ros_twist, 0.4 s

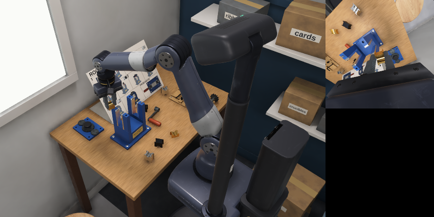R 549 120 262, 0 0 -100, 19 98 0, 26. Base. Camera -315 681 1171, 51 -52 -68, -72 -69 0

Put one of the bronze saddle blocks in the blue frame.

twist: {linear: {x: -0.047, y: -0.079, z: -0.015}, angular: {x: -0.01, y: 0.01, z: 0.56}}
gripper: {position: 0.015}
cmd_vel: {linear: {x: 0.000, y: 0.000}, angular: {z: 0.000}}
